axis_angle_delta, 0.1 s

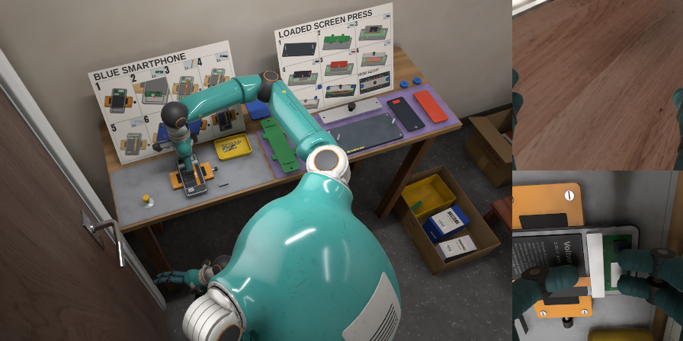R 500 -82 826, -1 -1 -100, 86 -52 0, 29, tips 0 -23 129, 12 23 130, -12 23 131. L 313 204 593, 47 53 -71, -80 -8 -59, 126, tips 0 75 145, 12 -74 147, -12 -74 147. Base. Camera -115 340 1903, 34 -42 -84, -77 -63 1

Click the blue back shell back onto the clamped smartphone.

right position: 0.0 0.0 0.1; gripper: 2.8; thumb: 0.0 -0.1 0.0; index: 0.0 -0.1 0.0; middle: 0.0 -0.1 0.0
base: 0.0 0.0 0.0
